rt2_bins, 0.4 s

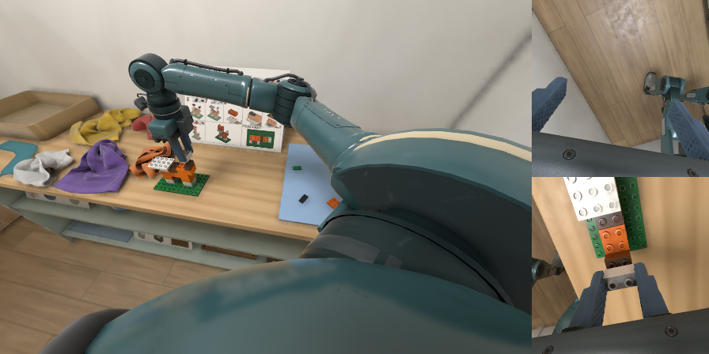R 541 -169 138, 0 -1 -100, 58 -81 0, 31. L 336 469 225, 0 0 -100, 0 -100 0, 110. Base. Head -44 46. Camera 87 -55 462, 50 -48 -72, -69 -72 0

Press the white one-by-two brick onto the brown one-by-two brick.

0 128 129 126 128 128 128 255 128 128 128 128 128 128 0 128 128 128 128 128
